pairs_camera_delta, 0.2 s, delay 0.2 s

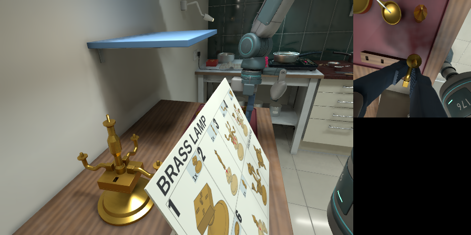R 246 8 679, 0 94 35, 91 14 -38, 10. Base. Camera 412, -5 -89 -45

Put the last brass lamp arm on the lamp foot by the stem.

position x=-52 y=-74 z=-49 rotation rx=+1.2 ry=+19.2 rz=+11.6 grip=-10 | base forward=+0 left=+0 turn_left=+0.0
